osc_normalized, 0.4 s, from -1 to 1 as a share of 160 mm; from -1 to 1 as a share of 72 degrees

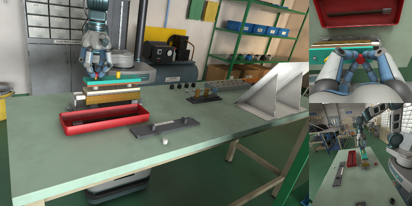R 403 -248 145, 0 0 -100, -70 -72 0, 22, tips 0 -20 156, 20 0 156, 0 20 156, -21 0 157. Base. Camera 1212 -486 404, -77 50 -40, 49 86 14

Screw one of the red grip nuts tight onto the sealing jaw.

[0.000, -0.001, 0.013, 0.000, 0.000, 0.000, 0.66, 0.000, -0.221, 0.132, 0.296, 0.006, 0.232, 0.006, 0.302, 0.238, -0.314, 0.006, 0.250, 0.000, 0.000, 0.000]
